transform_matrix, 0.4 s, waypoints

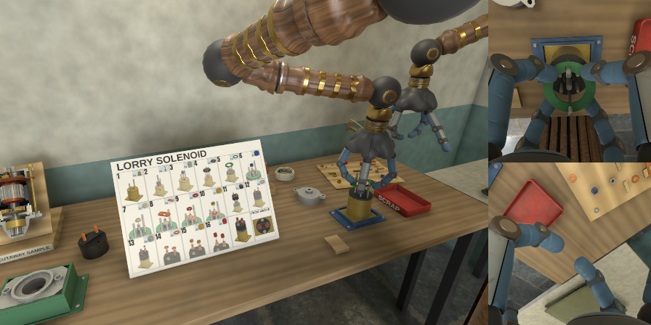R 505 -276 205, 0 0 -100, 2 -100 0, 26, tips 0 -23 163, 144 0 159, 0 22 163, -146 0 158. L 412 -29 130, 9 -3 -100, 69 -72 8, 54, tips 0 34 174, 32 -2 172, -1 -40 179, -39 0 177. Base. Camera -191 553 569, 86 -28 -43, -32 -95 -3
right matrix: 1.000 0.022 -0.003 0.505 0.022 -1.000 0.001 -0.276 -0.003 -0.002 -1.000 0.205; gripper: 0.026; thumb: 0.000 -0.023 0.163; index: 0.144 0.000 0.159; middle: 0.000 0.022 0.163; ring: -0.146 0.000 0.158
left matrix: 0.717 0.692 0.089 0.412 0.696 -0.717 -0.028 -0.029 0.044 0.082 -0.996 0.130; gripper: 0.054; thumb: 0.000 0.034 0.174; index: 0.032 -0.002 0.172; middle: -0.001 -0.040 0.179; ring: -0.039 0.000 0.177
base: 0.000 0.000 0.000

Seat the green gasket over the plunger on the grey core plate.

right matrix: 1.000 0.014 -0.002 0.504 0.014 -1.000 0.001 -0.276 -0.002 -0.001 -1.000 0.207; index: 0.146 0.000 0.158; middle: 0.000 0.023 0.163; ring: -0.145 0.000 0.158
left matrix: 0.716 0.696 0.060 0.410 0.698 -0.716 -0.028 -0.029 0.023 0.062 -0.998 0.129; gripper: 0.038; thumb: 0.000 0.035 0.176; index: 0.032 0.001 0.176; middle: 0.000 -0.030 0.175; ring: -0.032 0.000 0.175
